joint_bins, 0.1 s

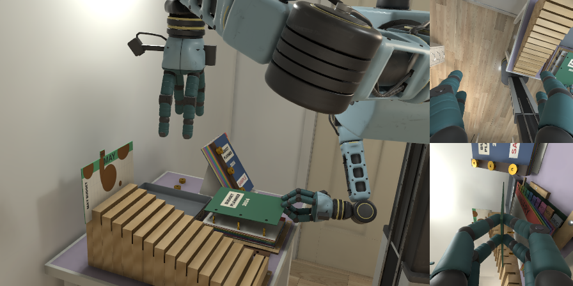R joints -13 38 -90 72 86 101 141, 181 -251 86, 100 -6 -2, -2 -10 -99, 0, tips 19 -5 130, 19 7 130, -19 7 131, -19 -5 130. L joints 98 58 -80 115 -79 103 -32, 415 218 461, 0 0 -100, 0 -100 0, 112, tips 19 66 131, 19 -66 131, -19 -66 131, -19 66 131. Torso joints 870. Base. Camera 301 895 663, 8 -94 -33, -99 -11 6

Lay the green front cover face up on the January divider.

128 125 128 125 128 127 129 0 128 128 128 128 128 128 128 128 128 128 128 128 128 128 128 128 128 128 128 255 128 128 128 128 128 128 128 128 128 128 128 128 128 128 128 128
